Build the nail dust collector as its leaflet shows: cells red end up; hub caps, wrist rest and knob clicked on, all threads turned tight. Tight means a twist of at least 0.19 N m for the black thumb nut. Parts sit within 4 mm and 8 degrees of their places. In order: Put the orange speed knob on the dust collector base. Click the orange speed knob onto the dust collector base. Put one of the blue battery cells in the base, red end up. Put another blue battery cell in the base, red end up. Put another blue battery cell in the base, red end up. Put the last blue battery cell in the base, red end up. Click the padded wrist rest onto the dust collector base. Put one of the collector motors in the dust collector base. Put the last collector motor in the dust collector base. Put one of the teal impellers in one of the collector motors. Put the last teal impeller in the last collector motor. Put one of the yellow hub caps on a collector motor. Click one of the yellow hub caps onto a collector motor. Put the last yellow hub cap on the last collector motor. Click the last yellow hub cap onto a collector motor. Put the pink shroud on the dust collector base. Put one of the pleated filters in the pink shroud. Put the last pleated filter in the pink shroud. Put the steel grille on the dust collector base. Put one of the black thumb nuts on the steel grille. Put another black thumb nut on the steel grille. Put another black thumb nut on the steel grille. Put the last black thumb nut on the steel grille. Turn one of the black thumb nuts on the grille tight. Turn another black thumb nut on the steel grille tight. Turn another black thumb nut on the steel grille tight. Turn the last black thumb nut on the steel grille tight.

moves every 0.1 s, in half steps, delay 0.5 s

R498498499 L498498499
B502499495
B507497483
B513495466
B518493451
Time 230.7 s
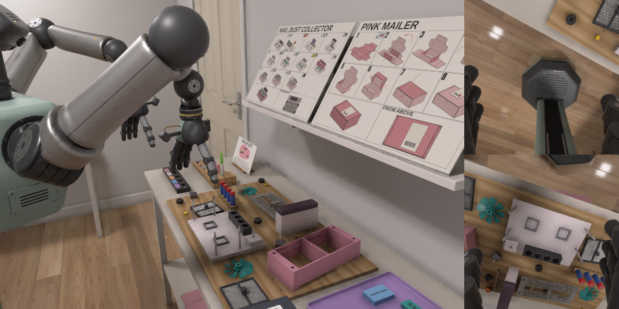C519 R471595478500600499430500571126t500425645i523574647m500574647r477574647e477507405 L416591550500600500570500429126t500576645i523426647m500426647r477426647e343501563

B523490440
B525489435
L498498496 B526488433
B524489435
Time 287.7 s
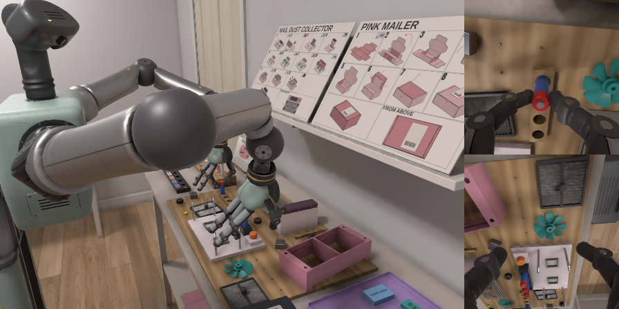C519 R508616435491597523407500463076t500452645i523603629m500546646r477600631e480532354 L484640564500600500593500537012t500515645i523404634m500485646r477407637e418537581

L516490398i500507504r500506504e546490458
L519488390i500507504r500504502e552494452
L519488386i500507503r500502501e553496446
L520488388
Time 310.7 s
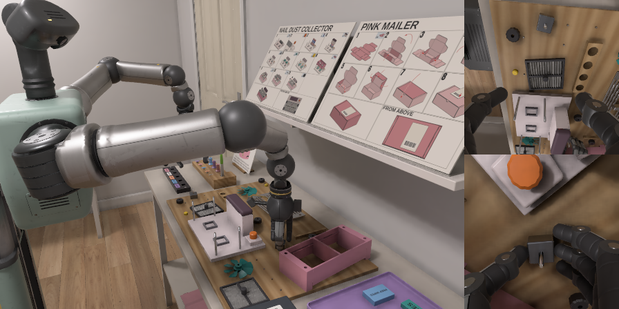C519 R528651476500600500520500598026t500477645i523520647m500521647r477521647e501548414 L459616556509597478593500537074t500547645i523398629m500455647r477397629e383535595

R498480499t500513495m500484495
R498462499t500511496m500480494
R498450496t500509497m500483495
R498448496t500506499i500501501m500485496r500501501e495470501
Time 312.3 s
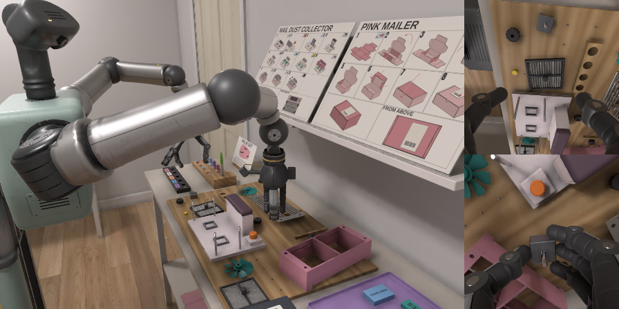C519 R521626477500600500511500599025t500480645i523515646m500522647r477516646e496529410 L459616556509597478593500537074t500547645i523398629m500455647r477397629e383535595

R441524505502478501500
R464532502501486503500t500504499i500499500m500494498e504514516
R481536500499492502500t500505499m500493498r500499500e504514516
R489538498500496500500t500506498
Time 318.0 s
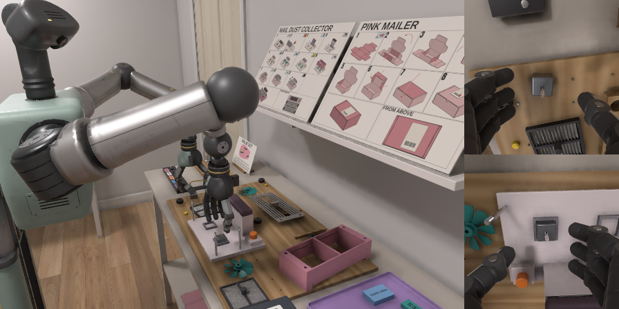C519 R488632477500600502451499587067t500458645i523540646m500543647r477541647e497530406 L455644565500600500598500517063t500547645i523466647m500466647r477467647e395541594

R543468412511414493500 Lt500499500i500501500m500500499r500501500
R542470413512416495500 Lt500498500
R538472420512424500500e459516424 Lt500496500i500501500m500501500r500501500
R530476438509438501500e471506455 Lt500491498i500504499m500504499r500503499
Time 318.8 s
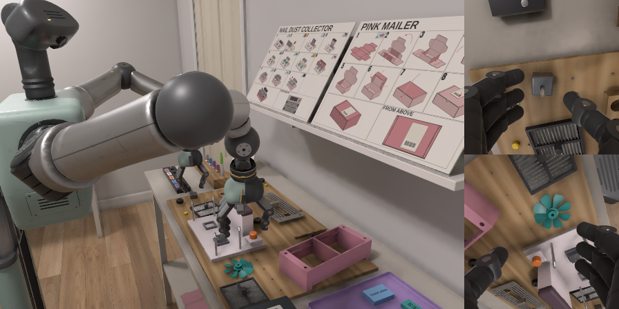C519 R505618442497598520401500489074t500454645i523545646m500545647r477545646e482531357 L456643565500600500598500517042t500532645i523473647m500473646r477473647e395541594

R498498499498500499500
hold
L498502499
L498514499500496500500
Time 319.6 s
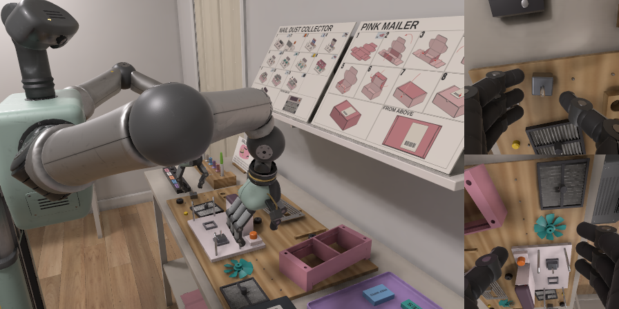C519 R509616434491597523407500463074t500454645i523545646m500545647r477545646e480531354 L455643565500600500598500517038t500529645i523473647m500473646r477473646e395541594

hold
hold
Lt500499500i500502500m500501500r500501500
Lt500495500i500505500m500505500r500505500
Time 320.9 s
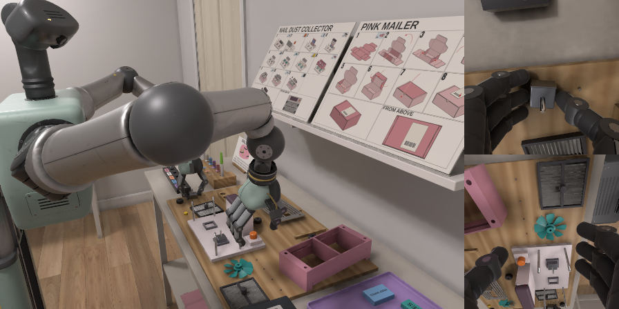C519 R509616434491597523407500463074t500454645i523545646m500545647r477545646e480531354 L455651565500600500598500521027t500524645i523480647m500479646r477479646e397545594

L497480501t500484494i500508498m500514496r500507498
L498462499t500487496m500517495
L499450497t500489496m500519494
R498498499 L499446497t500491497m500519495
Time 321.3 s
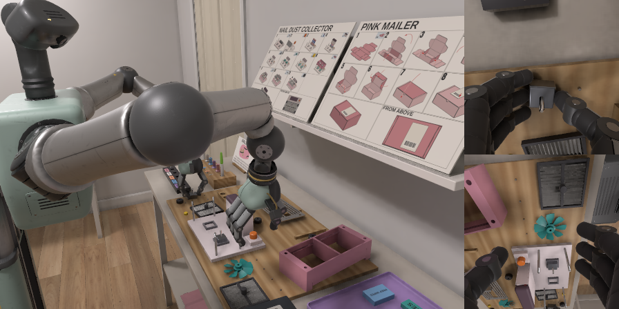C519 R509616434491597523407500463074t500454645i523545646m500545647r477545646e480531354 L456650565500600500598500521024t500521645i523483646m500479647r477483646e397545594

L499446497502498501500t500494498i500499500m500515496r500500501
L500446496500496500500t500496499i500498501m500514496r500498501e497472493
L503448488500490500500t500498500i500496502m500512497r500497502e500472493
L503454479500482500500t500499500m500511497r500496501e508476491
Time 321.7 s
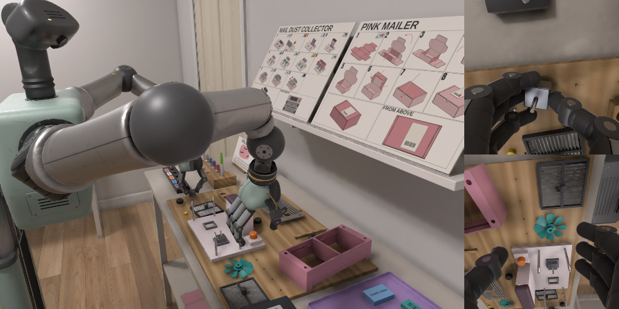C519 R509616434491597522407500463074t500454645i523545646m500545647r477545646e480531354 L455645565500600500598500521022t500515643i523491644m500475648r477490643e395542594

L508466463500472500500t500500501i500496501r500496501
L515478448500460500500i500497501m500509498
L520490431500446500500t500499500i500497501m500507498r500497501
L525496419500434500500t500499499e564476463
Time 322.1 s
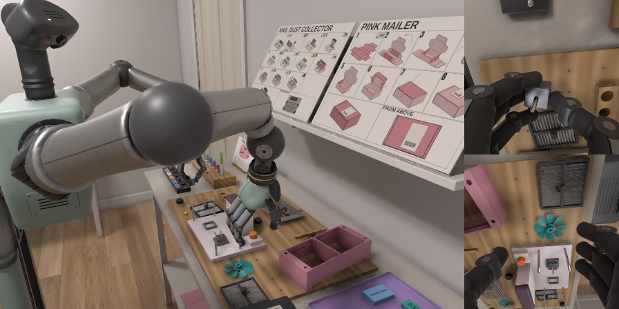C519 R509616434491597523407500463074t500454645i523545646m500545647r477545646e480531354 L456634564500600500597500523023t500516644i523491644m500476648r477490644e393536593

L525498415500430500500i500498500e567472458
L524496412498428499500m500505499e567486458
L525498410498428499500m500506499
L525500415498428499500t500494498i500501500m500507498r500501500
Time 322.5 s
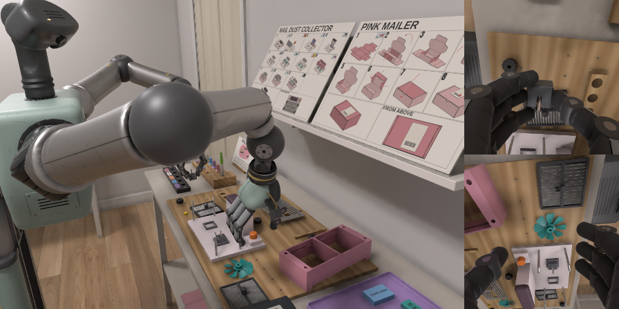C519 R509616434491597522407500463074t500454645i523545646m500545647r477545646e480531354 L459628555500600500589500546024t500520646i523487646m500478647r477486645e400533590

L525500415498428499500t500491497i500503499m500509497r500502499e564502452
L526498413498428499500r500503499e561486441
L524498417498430499500e555484439
L520500423498436499500t500493498r500501500
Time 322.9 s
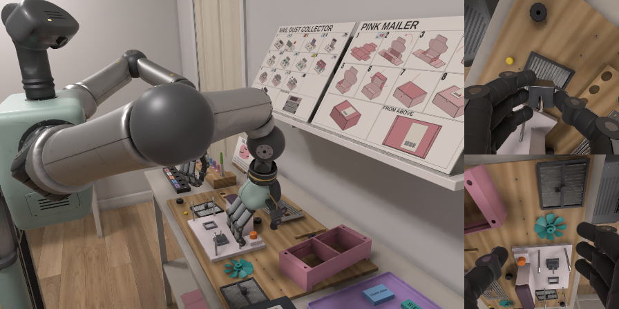C519 R509616434491597523407500463074t500454645i523545646m500545647r477545646e480531354 L464627536500600500554500584025t500521645i523485646m500479647r477484646e415530581

L515508439498448499500t500494498
L511518458498462499500m500508498
L508530475498476499500t500495499i500500501
L503536483500486500500r500499500
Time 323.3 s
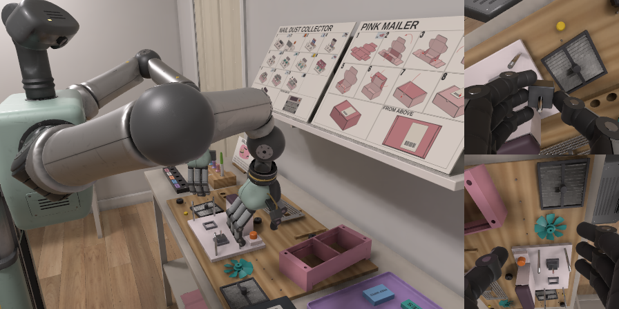C519 R509616434491597522407500463074t500454645i523545646m500545647r477545646e480531354 L471628518500600500503500600023t500520645i523487645m500479647r477486645e428528569

L500540493500492500500t500496499i500499500
L499540497i500499500m500507498
L497538501t500498499r500499500
L497536501i500498500
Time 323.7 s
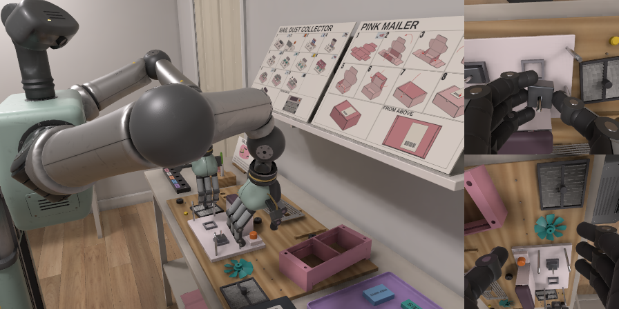C519 R509616434491597523407500463074t500454645i523545646m500545647r477545646e480531354 L474631506500600500469501595024t500520645i523487645m500478647r477486645e436532562

L497520501
Lt500496499i500499500m500508498
L497498501t500493498i500502500m500509497r500501500
Lt500491497m500510497r500502499
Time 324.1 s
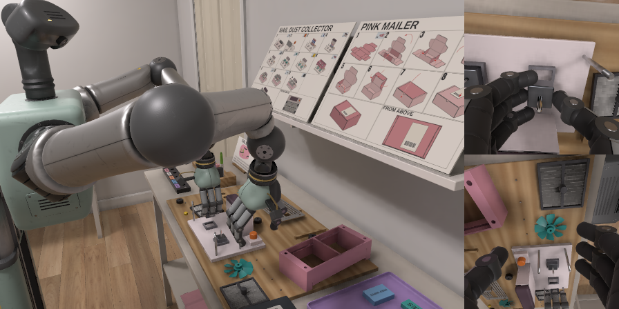C519 R509616434491597523407500463074t500454645i523545646m500545647r477545646e480531354 L475640504500600500464500593024t500520645i523486646m500478647r477486645e439538561

L497498501500498500500i500503499
Lr500501500
L497500501t500494498i500501500m500508498
L499506502497500501500i500499501r500499501
L501508503496500502500t500495499
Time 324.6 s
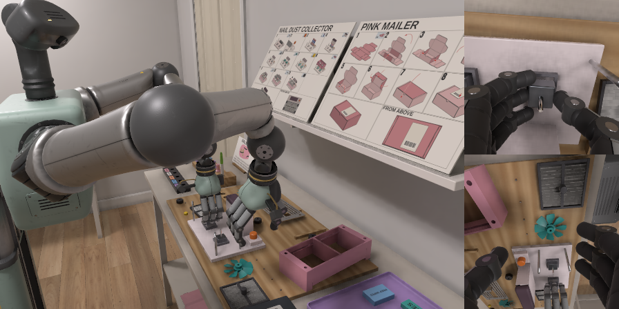C519 R509616434491597523407500463074t500454645i523545646m500545647r477545646e480531354 L475643504500600499464501593024t500521645i523486646m500479647r477485645e439540561

L501508503496500502500t500496499
L499506502i500499500m500507498r500499500
L497504501t500497499
L497504501t500498499i500498500m500506498r500498500
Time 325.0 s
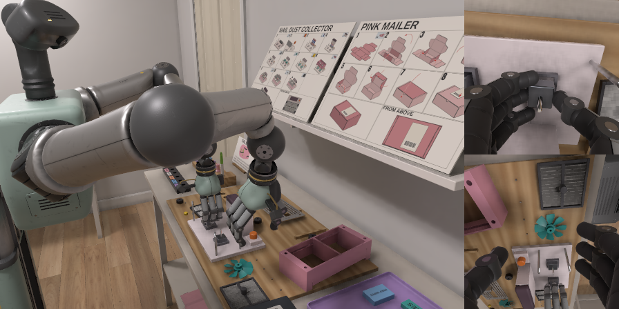C519 R509616434491597523407500463074t500454645i523545646m500545647r477545646e480531354 L475644504500600499463501593023t500520645i523488645m500479647r477487645e439541561

L497506501e503500495
L497508501t500497499i500499500m500507497r500499500
Lt500493498i500501500m500508498r500501500
L497498501t500489497i500503499m500510497r500503499
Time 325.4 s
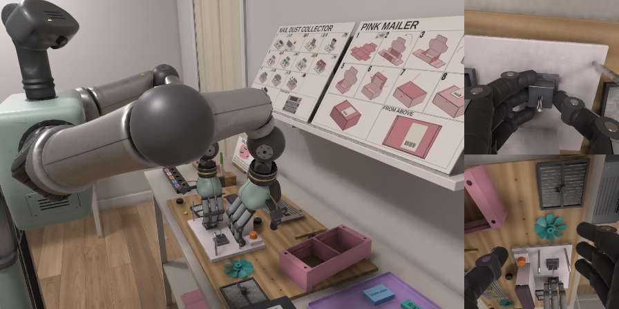C519 R509616434491597523407500463074t500454645i523545646m500545647r477545646e480531354 L475646504498600497463502593024t500520645i523487646m500479647r477486646e439542562

Lt500488496r500504499
Li500503499m500511497
hold
hold
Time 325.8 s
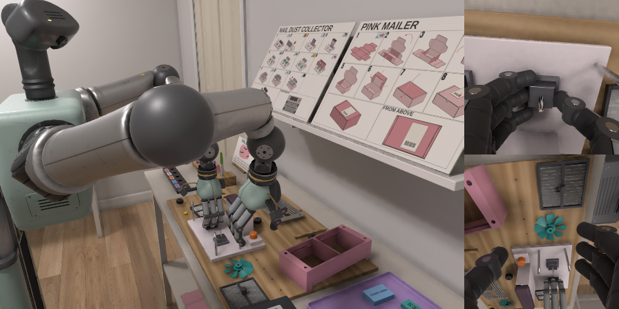C519 R509616434491597523407500463074t500454645i523545646m500545647r477545646e480531354 L475647504499600497463502593024t500522645i523486646m500480647r477484646e440542561

Lt500491497m500512496
Rt500499500r500501500 Lt500492498m500510497
Rt500496501i500507501m500504500r500508501
Rt500487502i500523500m500512501r500521499
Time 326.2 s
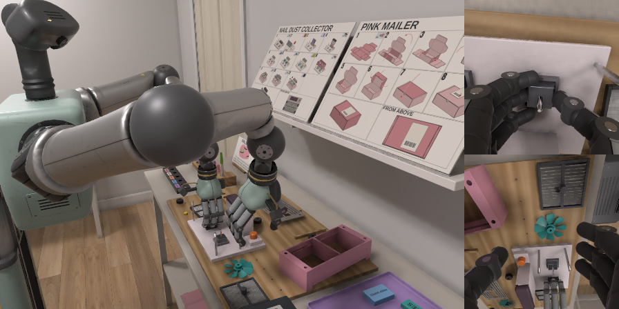C519 R509616434491597523407500463074t500454645i523545646m500545647r477545646e480531354 L475647504499600497463502593023t500519645i523488645m500479647r477488645e440542561

Rt500477502i500541494m500522501r500540494
Rt500478500i500543487m500524499r500541489
Rt500481498i500532486m500518498r500535486
Ri500519488r500520488
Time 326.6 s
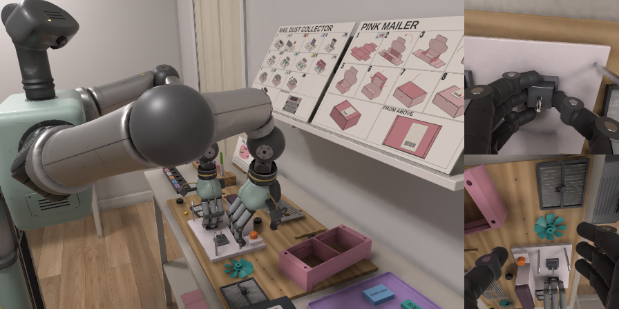C519 R509616434491597523407500463076t500453645i523546647m500546647r477546647e480531354 L475647504499600497463502593023t500519645i523489645m500479647r477488645e440542561

Ri500512491r500513490
Rm500501500
R496500502t500501499m500498500 Lt500494498m500509497
R490516513497504498500t500505500m500494500 Lt500498499m500503499
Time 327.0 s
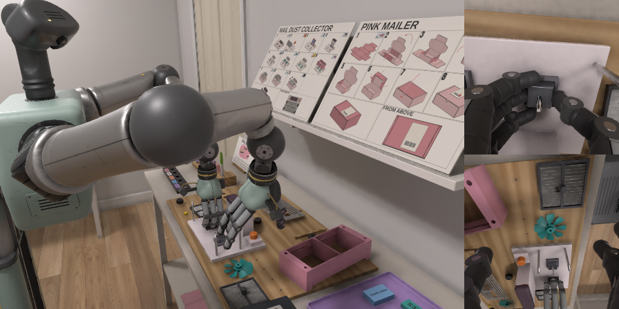C519 R509616434491597523407500463122t500431647i523590638m500570647r477590639e480531354 L475647504499600497463502593023t500519645i523489645m500478647r477488645e440542561

R481536524490510497500t500508500m500491500 Lt500501500m500499500
R471564541484518495500t500510500m500490500e545516557 Li500499500r500499500
R463586555480524495500t500511500m500489500 Lt500501500i500498500m500499500r500498500
R457596561478524494500t500509500m500489500 Lt500501500
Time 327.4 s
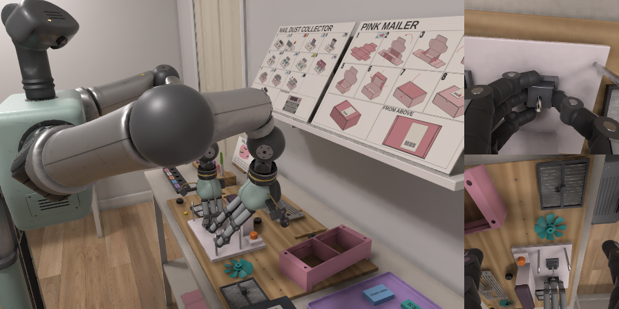C519 R509616434491597523407500463126t500425645i523602630m500574646r477602629e480531354 L475647504499600497463502593023t500519645i523489645m500478647r477488645e440542561

R458594559478524494500t500507500m500489500 Lt500503500i500496500m500497500r500496500
R467578543483518497500t500506500m500489500 L496496502t500507500i500491501m500494500r500491501
R481554524491510499500t500506499m500488499 L497490501t500510499i500486501m500492499r500487501
R489528510t500507499m500488495 L498474499t500511499i500484501m500491499r500485501
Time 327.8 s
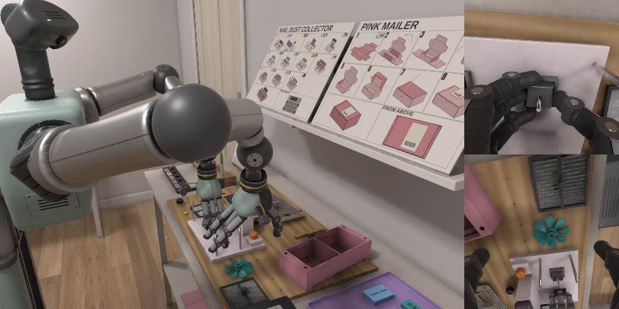C519 R504629442496599513403500475109t500435645i523602629m500562647r477603629e488533365 L475647504499600497463502593026t500521645i523488645m500476647r477487645e440542561

R496506502501502498500t500508499m500488490 L498458499t500512500i500484501m500490499r500485501
R498498499t500508500m500489487 L496446502500502500500t500512500i500486501m500489500r500486501
Rt500509498m500490488 L494444510501508498500t500513501i500486501m500489500r500486501
Rt500509495m500490493 L489448526502522497500t500512500i500488500m500489500r500487500
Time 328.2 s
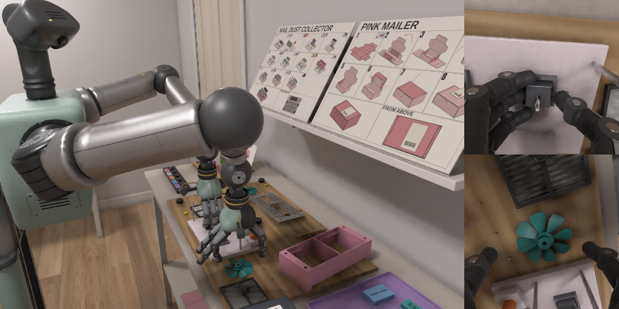C519 R497646451500600500401500487088t500443646i523602629m500549646r477603629e498539386 L475646504499600497463502593036t500526645i523481645m500472647r477480645e439541561

Rt500510492m500490497 L484456542501536494500i500491500m500493500
Rt500510489m500492499 L477462566502556489500m500497500e441464549
Rt500510488 L470466585503574488500r500498500
Rt500510491 L469468595501582487500
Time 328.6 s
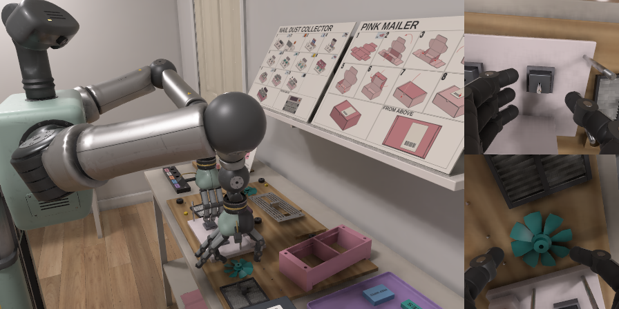C519 R497647451500600500401500488065t500451645i523602629m500533634r477603629e498540387 L475636505499600498466502594061t500538645i523463647m500460647r477463647e436535563

Rt500508495 L468468597499584486500
Rt500507498 L468468597497584486500
Rt500506500 L468468597495586488500e383508560
L471470596493584489500e392512545
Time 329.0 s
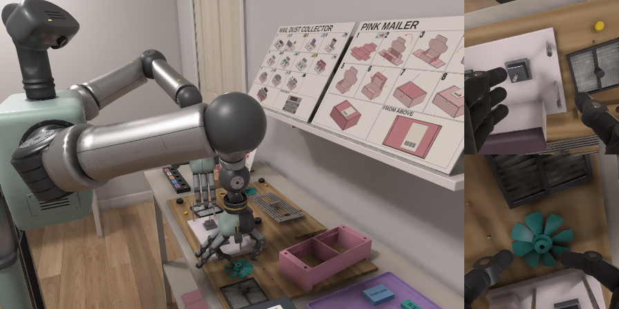C519 R497647451500600500401500488042t500464634i523602629m500524631r477603629e498540387 L471627518506600498505502600075t500546645i523455647m500454647r477455647e424528573

L472470590491580492500
L479476571494564494500
L486484547498544496500
L493490524498524499500
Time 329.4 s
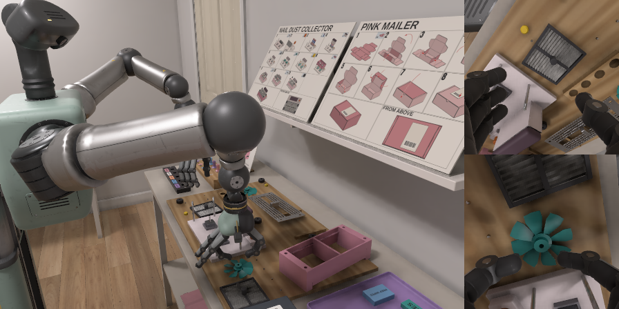C519 R497647451500600500401500488033t500473629i523602629m500523631r477603629e498540387 L464621539512599489563501578075t500547645i523455647m500454647r477454647e398528589

L497494505500508500500
hold
hold
hold
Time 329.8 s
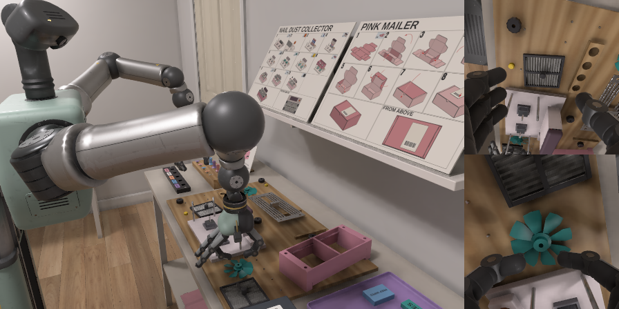C519 R497647451500600500401500488030t500475629i523602629m500523631r477603629e498540387 L460616555510597478592500540075t500547645i523455647m500454647r477454647e383531594

hold
hold
hold
R497498501
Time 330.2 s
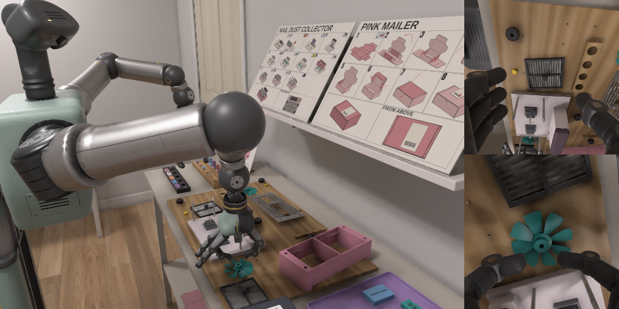C519 R497647451500600500401500488030t500475629i523602629m500523631r477603629e498540387 L459615556509597478593500537075t500547645i523455647m500454647r477454647e383531594

hold
R498500499
hold
R498506499
R498518499
R497528498e505510512
R497530498
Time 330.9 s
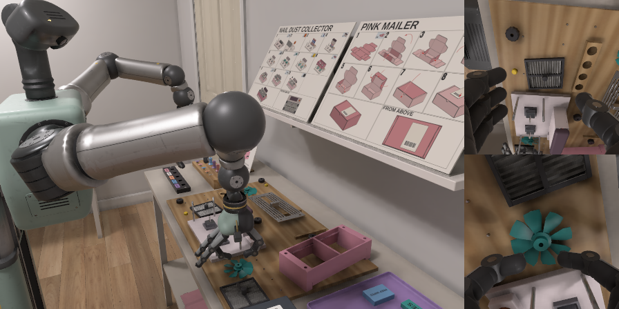C519 R497647452500600500401500488030t500475629i523602629m500523631r477603629e498540387 L460616556509597478593500537075t500547645i523455647m500454647r477454647e383531594

R498522499
R499510497 L498498499
hold
hold
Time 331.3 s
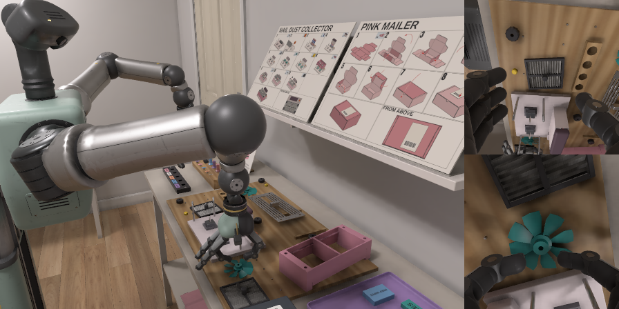C519 R497651452500600500401500488030t500475629i523602629m500523631r477603629e498541388 L460616556509597478593500537075t500547645i523455647m500454647r477454647e383531594

hold
Rt500501500m500497500
Rt500503500m500495500
Rm500495500
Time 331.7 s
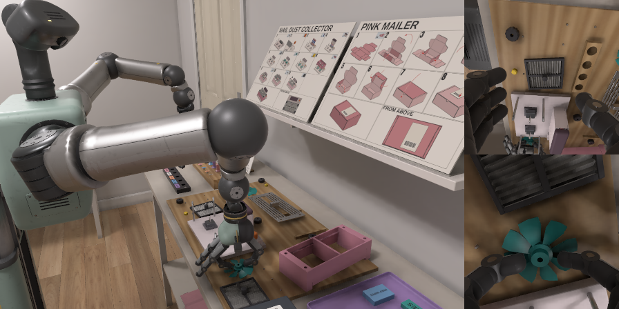C519 R497654451500600500401500488030t500475629i523602629m500523631r477603629e499543389 L460615556509597478593500537075t500547645i523455647m500454647r477454647e383531594

Rt500504500m500495500
Rt500504500m500495500
Rm500495500
R498500499t500504500m500495500
Rt500504500m500495500
Rt500504500m500495500
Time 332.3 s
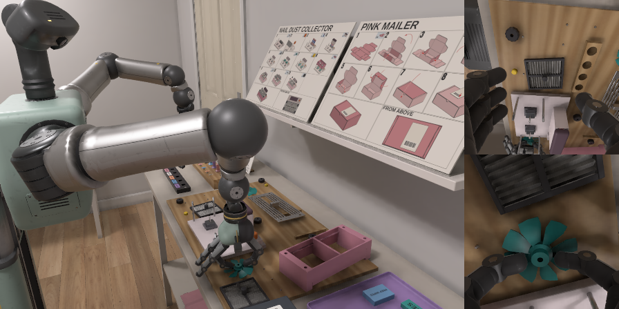C519 R497654451500600500401500488024t500477629i523602629m500519631r477603629e499543389 L460616556509597478593500537075t500547645i523455647m500454647r477454647e383531594

Rt500500499m500498499r500499501
Rt500502497i500497503m500495496r500496504
Rt500504496i500494505m500492494r500494505
Rt500504497m500493495r500494505
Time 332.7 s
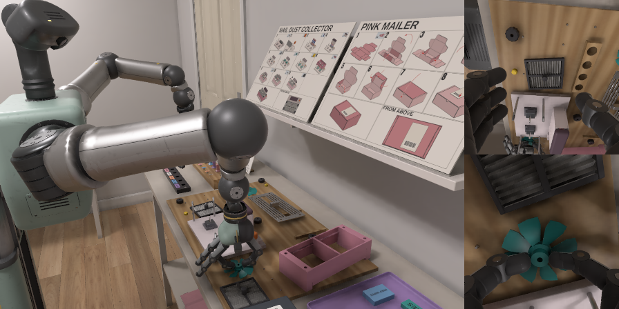C519 R497654452500600500401500488015t500481629i523602629m500513631r477603629e499543389 L460616556509597478593500537075t500547645i523455647m500454647r477454647e383531594

Rt500505498i500494505m500492497r500494505
R498498499i500494505r500494505
Ri500493505r500493505
R498490499t500505498i500493505m500492496r500493505
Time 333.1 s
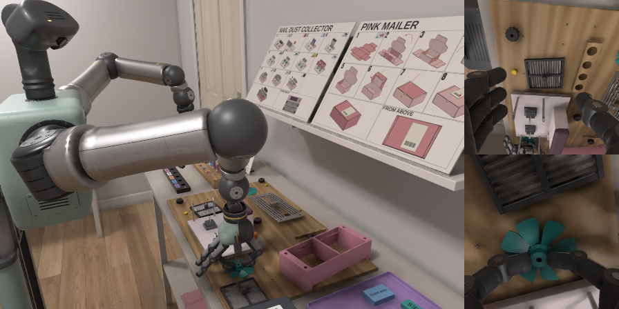C519 R497654452500600500401500488013t500482629i523600631m500512630r477600631e499543389 L460616556509597478593500537075t500547645i523455647m500454647r477454647e383531594

R498472499i500493504
R498456499i500493504r500495503
R499446497
R498446499i500494503
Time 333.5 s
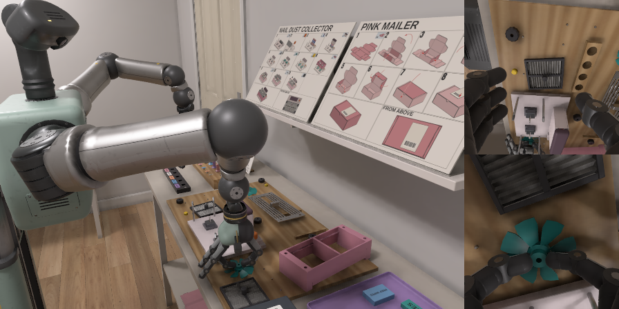C519 R497654452500600500401500488012t500482628i523593637m500511630r477593637e499543389 L460616556509597478593500537075t500547645i523455647m500454647r477454647e383531594

R498446499i500495503r500497502
R496446502499502502500
R494446510i500496502
R489452522500506500500i500498500r500499500e493468519
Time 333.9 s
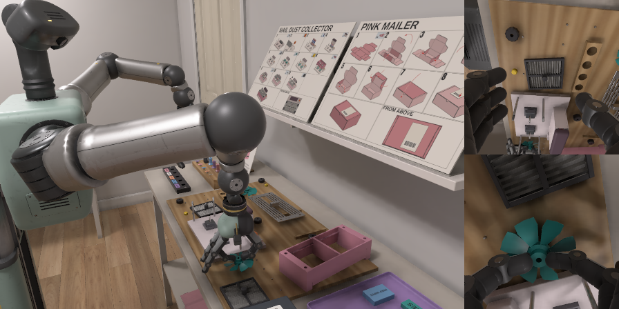C519 R497646452501600500401501488012t500482629i523585642m500511630r477587641e498538387 L460616556509597478593500537075t500547645i523455647m500454647r477454647e383531594

R482458538500510500500i500499500r500501499
R471470560500516500500i500499500r500501499
R462484587498522499500r500498501
R459498597498524499500
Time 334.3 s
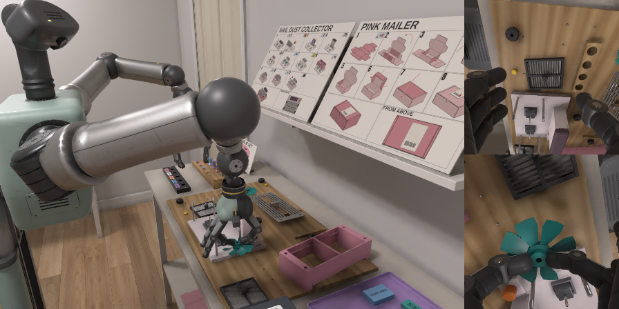C519 R496635453500600500401500489012t500482629i523580644m500511630r477584643e495533385 L460616556509597478593500537075t500547645i523455647m500454647r477454647e383531594

R462506584500522500500
R471516560503516499500e501510566
R482526534503510499500
R492534514
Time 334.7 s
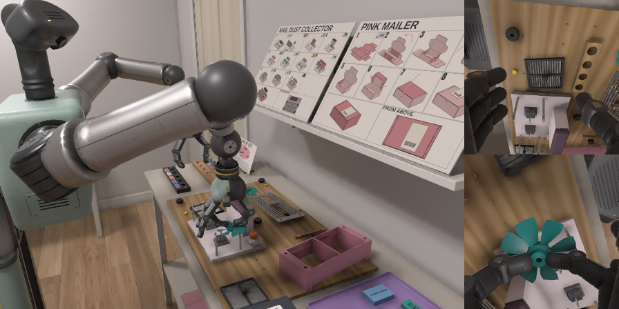C519 R491628466501600500400501501012t500482629i523579645m500511630r477584642e496528398 L460615556509597478593500537075t500547645i523455647m500454647r477454647e383531594

R496538502
R498530499500500500500
R499514497
R499502497
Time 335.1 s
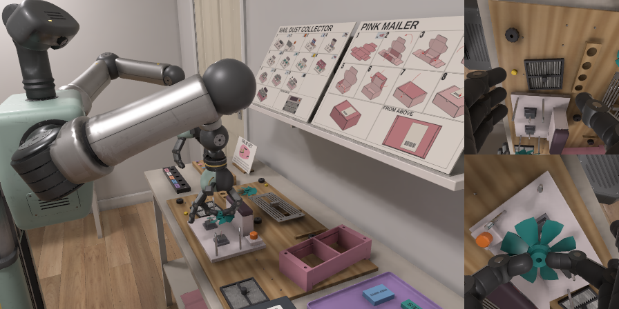C519 R485632480501600499401501514012t500482629i523578645m500511630r477582644e496530414 L459616556509597478593500537075t500547645i523455647m500454647r477454647e383531594

hold
hold
hold
hold
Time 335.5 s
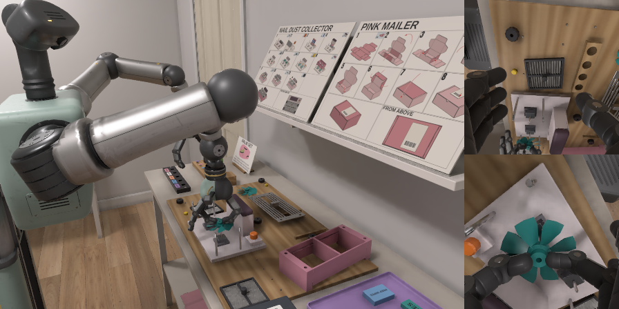C519 R485638481501600499401501514012t500482629i523578645m500511630r477582644e497534416 L460616556509597478593500537075t500547645i523455647m500454647r477454647e383531594

R499504497
R500508496
R500510496
R502508497502500501500
R499508497
R499506497
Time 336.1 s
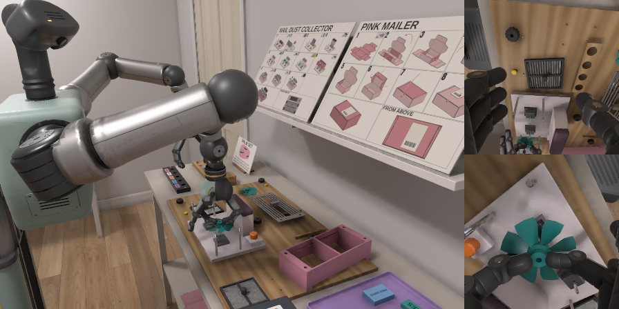C519 R485638481501600499401501514012t500482629i523578645m500511630r477582644e497534416 L459616556509597478593500537075t500547645i523455647m500454647r477454647e383531594

R499504497
R499506497
R498508499
R498508499
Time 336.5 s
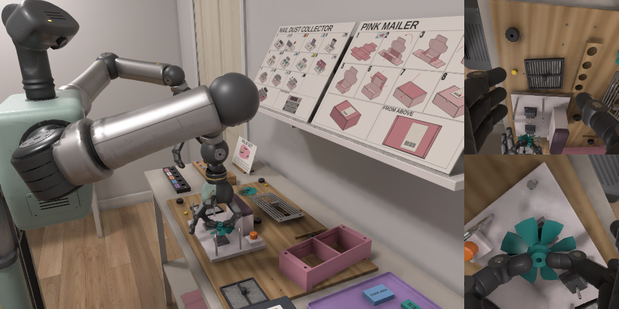C519 R485641480500600500401501514012t500482629i523578645m500511630r477582644e498536416 L460616556509597478593500537075t500547645i523455647m500454647r477454647e383531594

R499508497
R499510497
R499510497t500505499m500491495r500499500
R499510497
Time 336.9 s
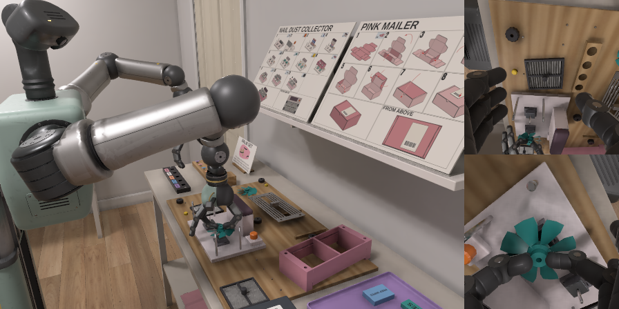C519 R485642480500600500401500514012t500482629i523578645m500511630r477582644e498537416 L459616556509597478593500537075t500547645i523455647m500454647r477454647e383531594

R499510497
R498508499r500498501
R498504499
hold
